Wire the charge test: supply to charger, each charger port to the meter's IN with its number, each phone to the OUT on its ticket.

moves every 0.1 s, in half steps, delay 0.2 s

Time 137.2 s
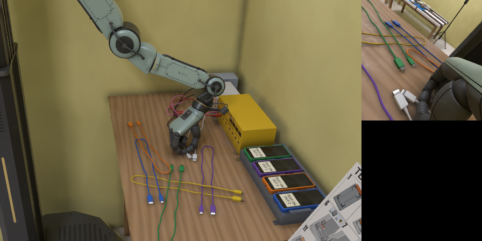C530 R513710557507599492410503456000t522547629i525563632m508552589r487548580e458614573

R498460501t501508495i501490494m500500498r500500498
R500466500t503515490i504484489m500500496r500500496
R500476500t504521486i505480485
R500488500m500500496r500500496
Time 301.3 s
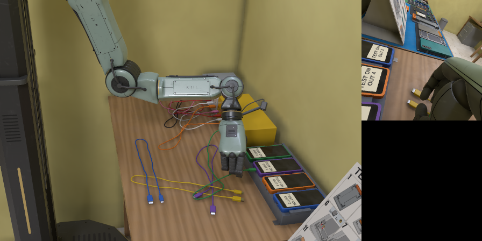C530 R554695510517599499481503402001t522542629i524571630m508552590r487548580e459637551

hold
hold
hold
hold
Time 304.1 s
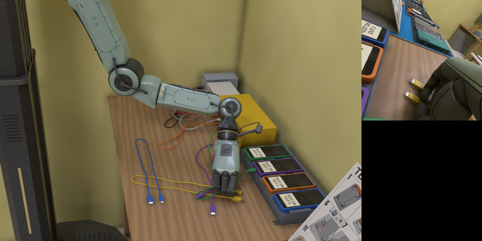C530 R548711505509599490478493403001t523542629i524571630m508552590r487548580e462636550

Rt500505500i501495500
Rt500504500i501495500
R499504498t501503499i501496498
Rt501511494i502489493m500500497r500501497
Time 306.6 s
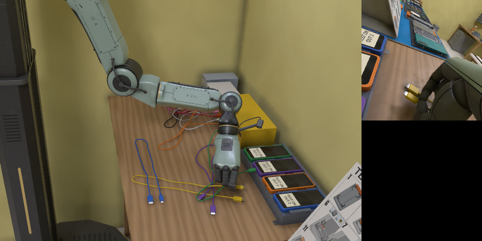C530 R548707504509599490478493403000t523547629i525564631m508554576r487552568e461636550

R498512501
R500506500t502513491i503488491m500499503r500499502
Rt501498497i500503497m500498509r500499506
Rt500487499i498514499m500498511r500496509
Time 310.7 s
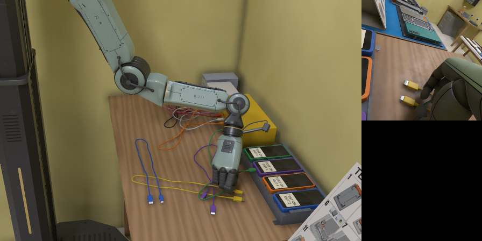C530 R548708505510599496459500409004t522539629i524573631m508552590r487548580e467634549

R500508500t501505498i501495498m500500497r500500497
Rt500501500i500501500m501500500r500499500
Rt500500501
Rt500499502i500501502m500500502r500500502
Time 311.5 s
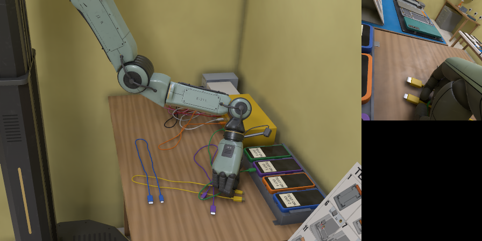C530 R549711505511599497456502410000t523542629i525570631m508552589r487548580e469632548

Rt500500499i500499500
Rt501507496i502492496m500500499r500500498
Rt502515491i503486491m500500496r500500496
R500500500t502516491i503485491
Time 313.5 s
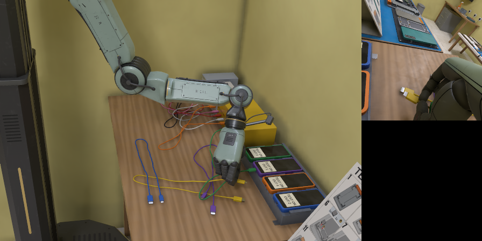C530 R549698505512599497459502409000t522548629i525564631m508554575r487551567e465635548

R506462461502456483500
R508462455504450482500t502513493i503488493
R510464454506448481500t502515491i503486491
R510480463507454483500t503517490i504484490
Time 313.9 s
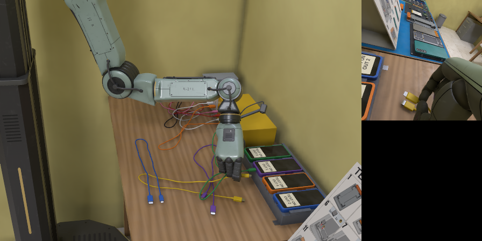C530 R550691499520598503482507402000t522548629i525564631m508554575r487551567e456638547

R512518485504464486500t503519488i504482488
R514552506504476491500t503521487i504481487
R516566521503488496500
R517566527
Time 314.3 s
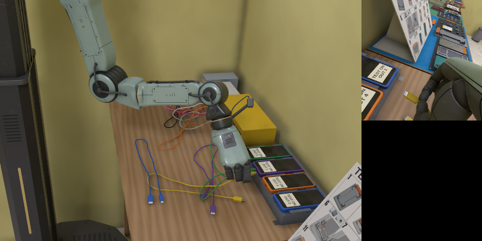C530 R553687492528595516518511402000t522548629i525564631m508554575r487551567e448640545

R523554526
R525538518
R523524510
R517514507
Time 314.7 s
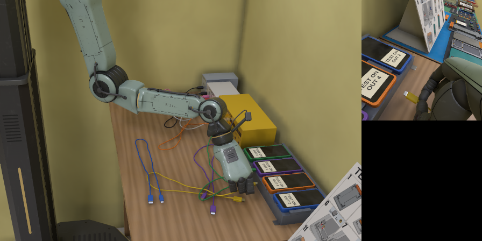C530 R557701497528594518523512403000t522548629i525564631m508554575r487551567e449640545

Rt503518489i504483489
Rt502514492i503486492m500500499r500501499
Rt501510494i502490494
hold
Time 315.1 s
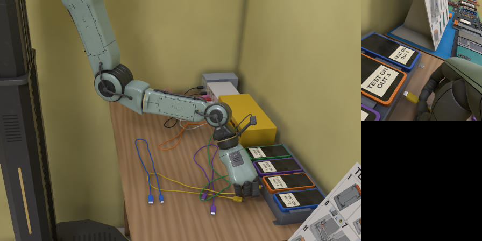C530 R561704498528594518523512403000t522548629i525564631m508554575r487552567e453639545

R502498499497500504500r500500501
R504494500493500517500
R509488500492500527500
R510484502489500531500t502512493i503488493m500500501
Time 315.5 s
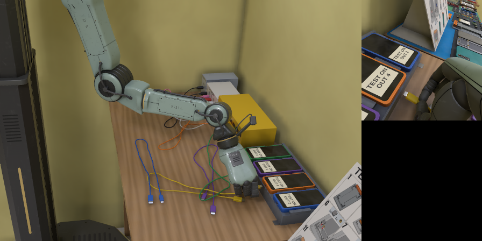C530 R561704498526595517523511403000t522548629i525564631m508554574r487552566e455638544

R507486501490500528500t502513493
Rt501511494i502490494
R500498500
hold
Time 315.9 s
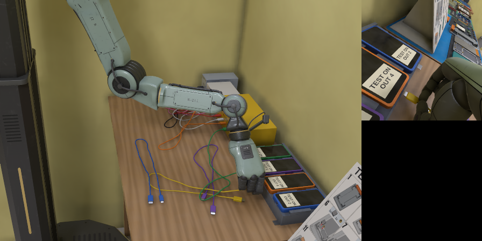C530 R562701498506599510521509403000t522548630i525564631m508554575r487552567e465634544

hold
R504498500498500501500
R508498503
R511498503
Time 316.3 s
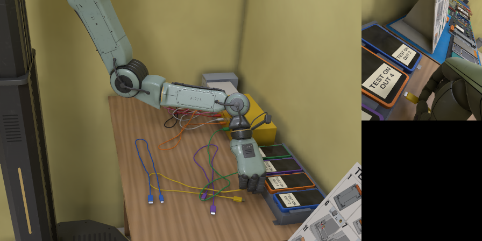C530 R562701498506599510521509403000t522548630i525564631m508554575r487552567e465634544

R511500503
R508498503500500500500
Ri503489493
Rt502514492i503487492
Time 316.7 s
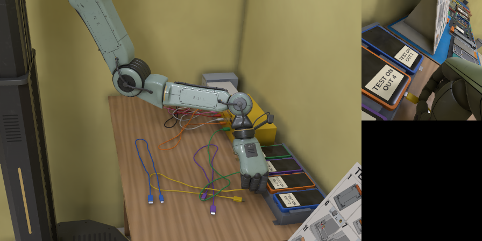C530 R563701498505599509520508402000t522548630i525564632m508554575r487552567e467633543

Rt502516490i501485490
Rt503517489i499483489
Rt505518489i503482489
R503498501500500500500t506521487i504480486
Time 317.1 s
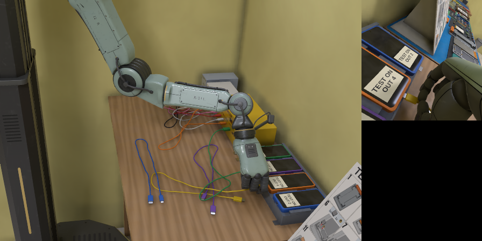C530 R564701498505599509520508402000t520549629i526564631m508554575r487552567e467633543

R504496503497506504500
R503496505495514507500t506521486
R504496507491516509500
R504494507491516509500
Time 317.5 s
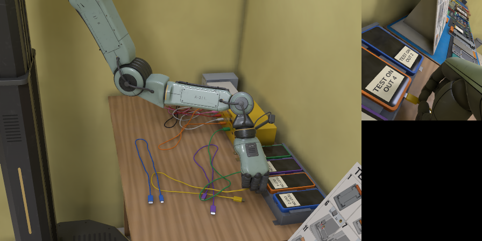C530 R563701498504600508518508402000t519549629i525564632m508554575r487552567e469632544

R510494506497510506500
R516496505499504503500
R522494504
R525494505
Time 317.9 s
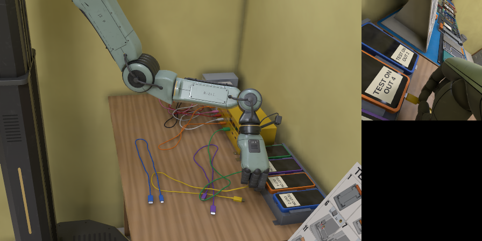C530 R563700499498600503507504400000t519549629i525564632m508554575r487552567e475629544

R525496505
R521498505
R508498503
R496500502
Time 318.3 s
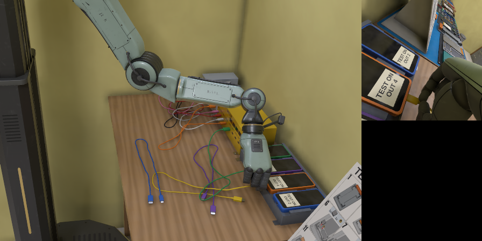C530 R565700499497600503506504400000t519549629i525564632m508554575r487552567e477628544

R496500500
hold
Rt506519488i504481487
R498500501t506521486i504479485
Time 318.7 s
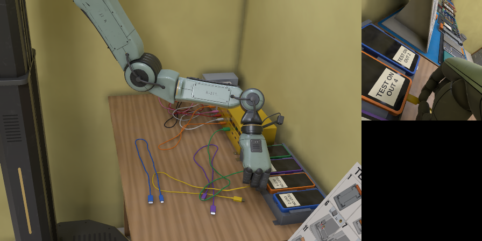C530 R565700500498600503507504400000t519549629i525564632m508554575r487552567e476629544

Rt506520488i504481487
R503500501503496494500t505516491i503485490m500500499r500500499
R504498500505492488500t505512493i502488493
R507496501504492491500t505513492i503486492
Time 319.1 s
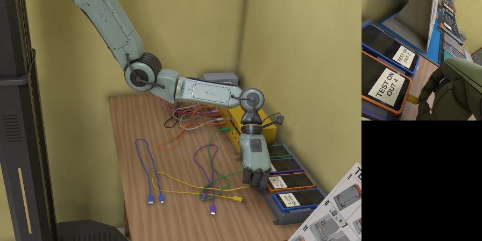C530 R565700500499600504507504400000t519549630i525564632m508554575r487552567e474629544

R513496502t505516490i502484490m500500501r500500501
R519496506t505518489i502482488
R522496507t507520487i505480486
R527492508t507522485i505478484
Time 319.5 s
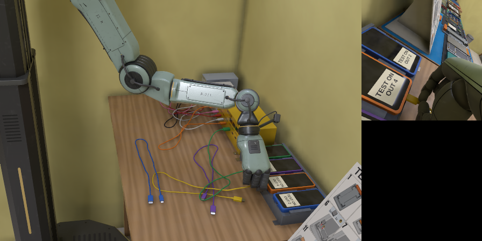C530 R565700499503600507511506401000t519549630i525564632m508554575r487552566e472631544

R530492509t508524483i506476482
R532492510
R531492511
R518494509t508524483
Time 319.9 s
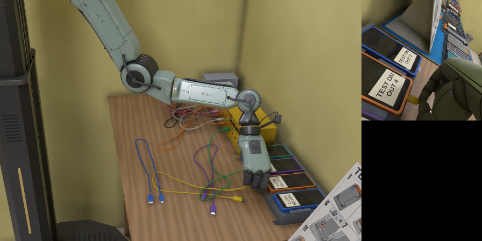C530 R565700499502600507510506401000t518549630i525564632m508554576r487552567e474630544

R505498504
R502498504
R504498503
R505498502
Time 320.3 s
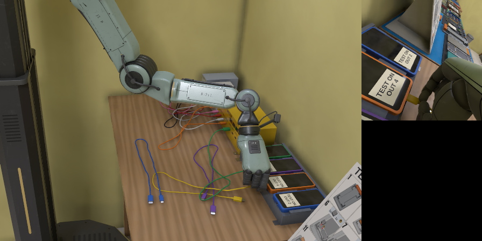C530 R565700500503600507511506401000t518549630i525564632m508554576r487552567e472631544

hold
R506498503500500500500
R505498502t506518487i504482486m500500502r500498502
Rt505504495i502496494m500499504r500497507
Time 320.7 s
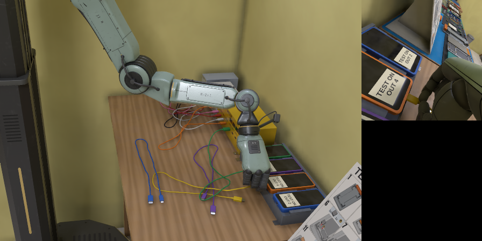C530 R565700500503600507511506401000t519549630i525564632m508554576r487552567e472631544

R504498503t504493499i500507498m500498511r500499508
Rt503490500i498509499m500500507r500498510
Rt502490501i498509501m500500508r500499506
Rt501495500m500500505r500499504
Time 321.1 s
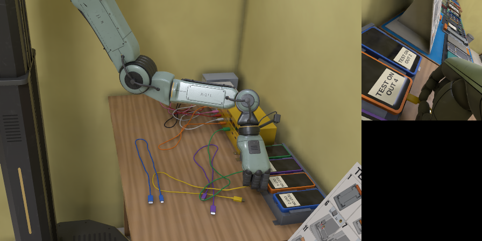C530 R565700500503600507511506401000t522546628i525568630m508552583r487550575e472631544

Rt500499500i500501500
Rt500501500i500499500
hold
R498498501i500499500
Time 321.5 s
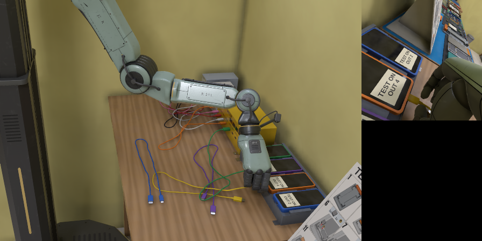C530 R565700500503600507511506401006t522539629i524574631m508553589r487549580e472631544

R495484498500500496500
R486468496501502493500
R464460492501508488500
R439460491501516486500
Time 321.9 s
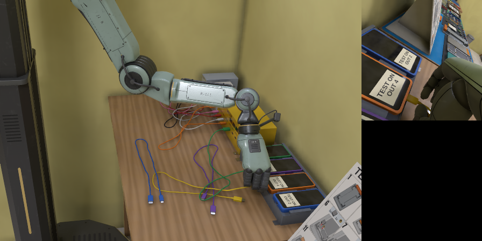C530 R565698500505600507511506401004t522540629i524573631m508553589r487549580e471632544

R414478496501528488500
R401498500499540494500
R395508503498548496500
R394510504497550499500t500499500
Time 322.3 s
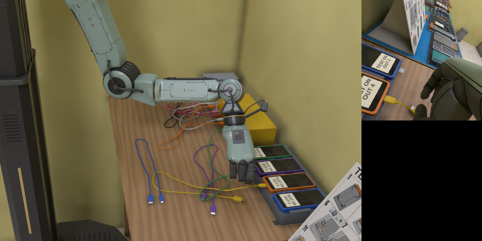C530 R553691498515599506499506400004t522540629i524573631m508553589r487549580e457638546

R394510504497548499500
R394508504497548499500
R394508501498548501500
R394510501498550501500
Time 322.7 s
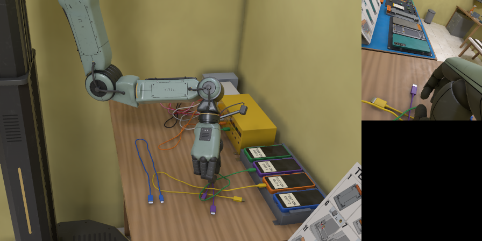C530 R530692499519598498464505407005t522539629i524573631m508553589r487549580e442642550

R397512502496548502500
R400512503496546502500
R409514503498544501500
R420518502498538501500
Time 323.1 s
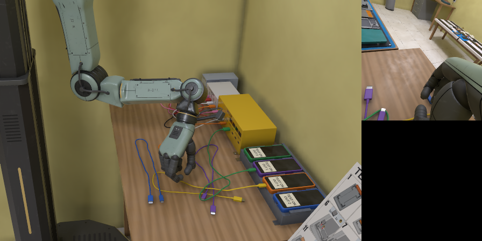C530 R504694499517598488430504429005t522539629i524573631m508553589r487549580e428643553

R435524500498530501500
R453530500498522501500
R471530501499514503500
R488526502499506503500
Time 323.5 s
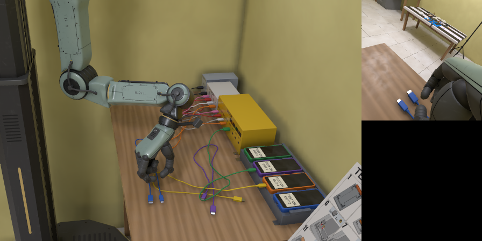C530 R487699499514598483414503449005t522539629i524573631m508553589r487549580e422644555

R496516500
hold
hold
R500510496501498497500t500499500i500502500
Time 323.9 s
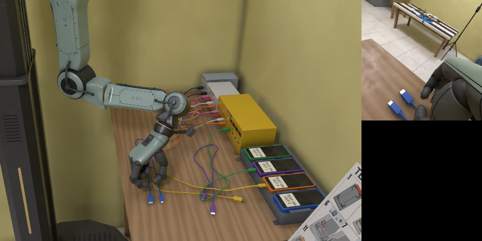C530 R485704500512598482412502453005t522539629i524573631m508553589r487549580e421644555

R502522490501494497500
R500528491501494497500
R499526494
R500522496500498500500
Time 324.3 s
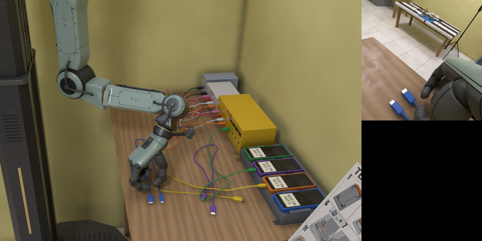C530 R485706499513598483413503451006t522538629i524575631m508553590r487549580e421644556

R501516497
R500508500
hold
Rt500502500i500499500
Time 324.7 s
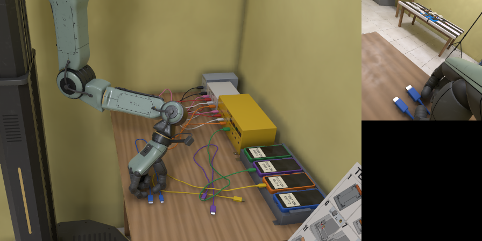C530 R485711497514598483414504450007t522538629i524575631m508553590r487549580e421644556

Rt500505500i500495500
hold
Ri501495500
Rt500503500i501495500
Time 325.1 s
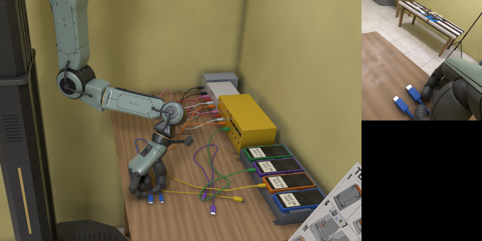C530 R485711497514598483414504450004t522540629i524574630m508553590r487549580e421643556

Ri501495500
Rt500503500i500495500
Rt500504500i500495500
R500498500t500504500i501495500
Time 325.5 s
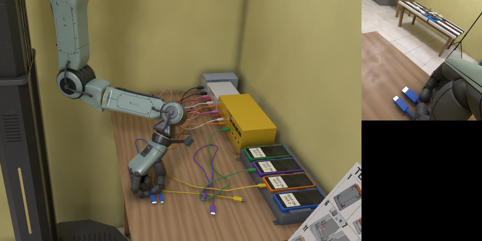C530 R485711498514598483414504450000t523544629i525567631m508553590r487549580e421643556

R500490500t500504500i501495499
R500480500t500502499i500500499
R500468500t500505497i500495497m500500499r500500499
R500462500m500500498r500500497
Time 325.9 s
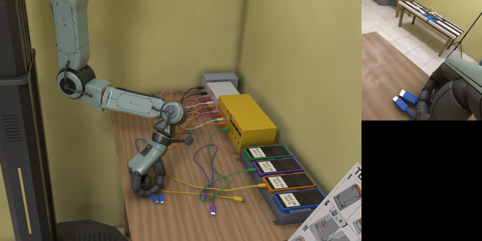C530 R485709498514598483414504450000t522546630i525563632m508553590r487549580e421643556

R500466500i501494497m500500497
R500476500t501506497m500500497r500500497
R500488500i501494497m500500497
Rt501507496i502493496r500501498
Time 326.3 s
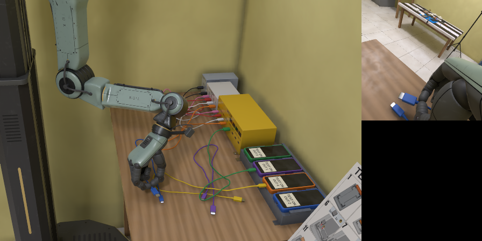C530 R485703498514598483414504450000t522546629i525563631m508553588r487549578e420643556

Rt501508496m500500498
Ri501492495r500500498
Rt501509495m500500498
Rt501509495i501491495
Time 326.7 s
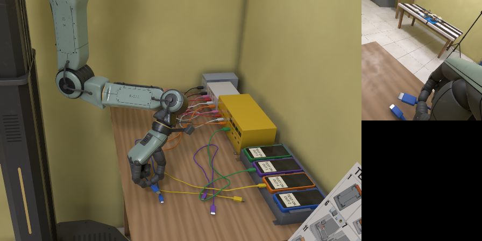C530 R485701498514598483414504450000t523546629i526563631m508553585r487549575e420643556

Rt502510494i502491494
R503494501500498500500
R505480506499494498500t502511494i502490494m500500499r500501499
R513464516499488498500
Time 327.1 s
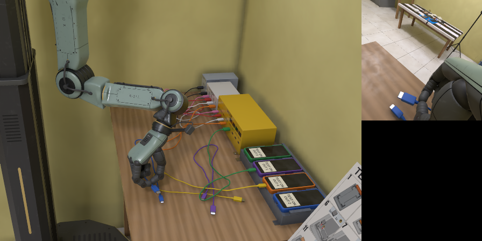C530 R485701498514598483414504449000t522546629i525563631m508553583r487549574e420643556

R524450528498478496500t502512493i502489493m500500498r500501498
R534442539499468494500t502513493i503488493
R540434547498460492500i502487492
R547432554497456490500t503514492i501486491m500500499r500500499
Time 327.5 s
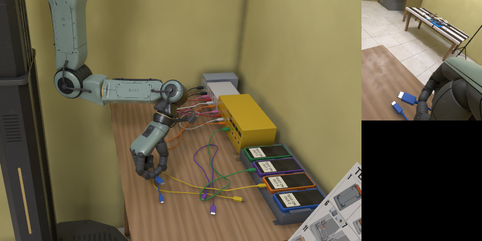C530 R488694501518597484419505441000t522547629i526563631m508553582r487550573e418643556

R552434561497456490500
R557442565498456492500t504515492i503486490m500500499
R561452572501458493500
R563462577501462493500t504516491i503484489m500500499r500500499
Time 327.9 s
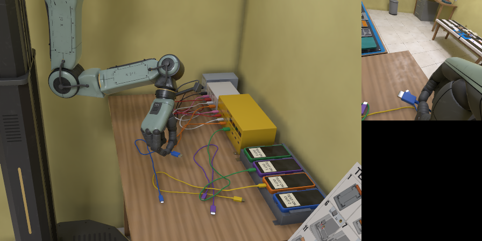C530 R500677515529595490446507416000t520547629i525563632m508553580r487550571e414643555

R567476584501466493500
R568488591501468493500t504517490i503483488m500501499r500501499
R565494594500470496500
R561490599501470497500t504518489i503482487m500500499r500501499
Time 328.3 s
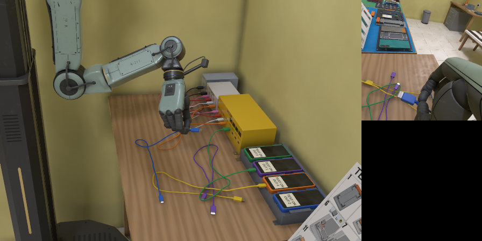C530 R513670531535594497469509405000t521547629i526563632m508553579r487550570e418643554

R551482602502468499500
R541476603504468503500t505519488i504481486m500500499r500500499
R533470605505466504500
R528484596505468504500t505520487i504480485m500500499r500500499
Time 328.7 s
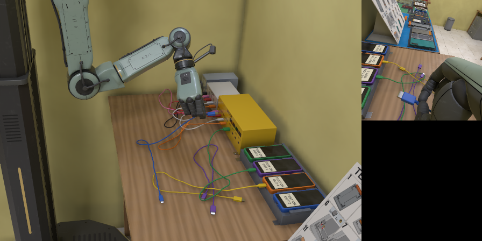C530 R526667552536593504491508401000t521547629i525563632m508553578r487551569e427643556

R526532566505476504500
R525578534504486503500
R518604509503494501500t505521487m500501499
R513610495
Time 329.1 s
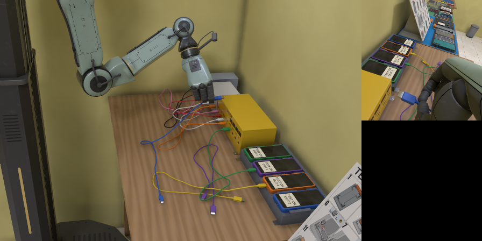C530 R533669573530594514514510402000t520547629i525563632m509553577r487551568e434643560

R512602493
R515586494
R520570496
R524552499
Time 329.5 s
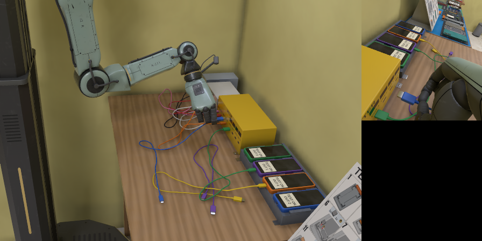C530 R536691573530594515516511402000t520547629i525563632m508554576r487551568e433643559

R524532503
R520518503
hold
R503500501
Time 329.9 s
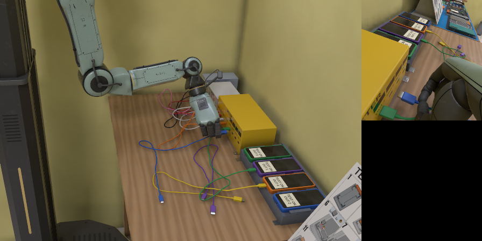C530 R542701574530594515516511402000t520547629i525563632m508554576r487551568e437643560

hold
R500500500
R500500500496500502500
R502498504491500509500
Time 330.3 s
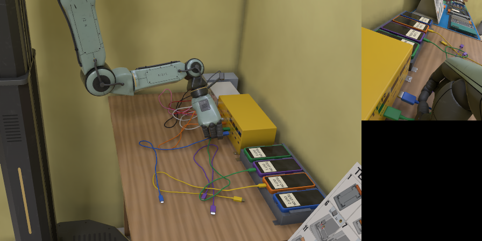C530 R542701574530594515515511402000t520547629i525563632m508554576r487551568e437642561

R504496507490500515500
R505498504494500510500
R505500502
R504500500
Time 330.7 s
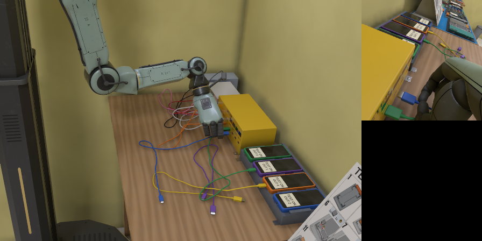C530 R543701574524597510515507401000t520547629i525563632m508554576r487551568e442642563

R504500500
R507500501
R509500500
Rr500501499
